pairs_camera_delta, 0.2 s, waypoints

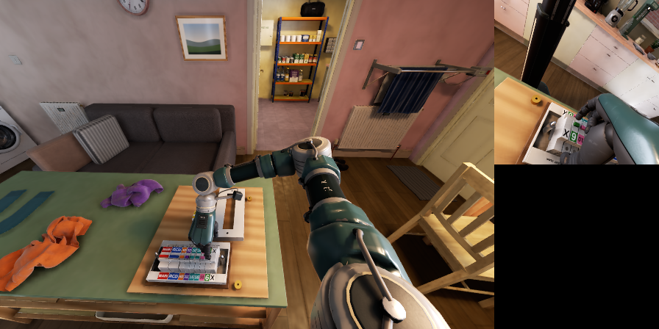R -118 275 561, 5 78 63, -16 63 -76, 38, tips 15 10 125, 15 83 126, 6 43 71, -10 41 61, -22 40 55. Base. Camera 1491, 0 -78 -63

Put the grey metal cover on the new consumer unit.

position x=-2 y=-36 z=+23 rotation rx=+1.8 ry=+12.8 rz=+10.3 grip=-1 thumb thumb_x=-1 thumb_y=+0 thumb_z=+0 index index_x=+0 index_y=+0 index_z=+0 middle middle_x=+0 middle_y=+0 middle_z=+2 ring ring_x=+0 ring_y=-1 ring_z=+5 little little_x=+1 little_y=+0 little_z=+4 | base forward=+0 left=+0 turn_left=+0.0
